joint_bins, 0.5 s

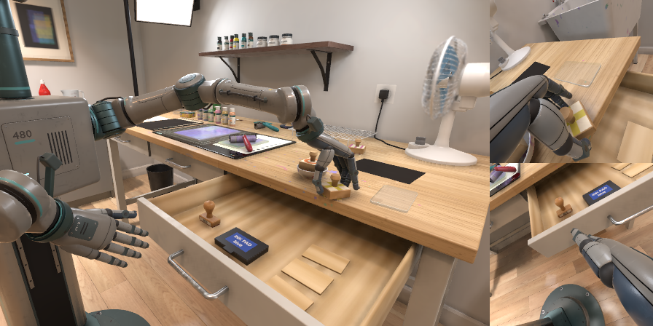R joints 118 61 54 125 124 57 -173, 337 -37 78, -73 39 -55, 66 61 -44, 26, tips 56 104 74, 27 140 92, 5 150 97, -18 141 93, -40 120 81. L joints 113 31 56 55 -72 -70 91, 758 292 139, 12 -14 -98, -75 -66 0, 67, tips 15 -5 122, 21 -96 121, 4 -78 123, -12 -81 120, -28 -94 102. Torso joints 580. Camera 828 -315 383, -44 84 -31, 89 46 1

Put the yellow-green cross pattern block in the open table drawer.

128 128 128 128 128 128 128 72 128 128 128 128 128 128 128 128 128 128 128 128 128 128 128 128 128 128 128 128 128 128 174 128 128 128 128 128 128 128 134 128 128 134 128 128 132 129 128
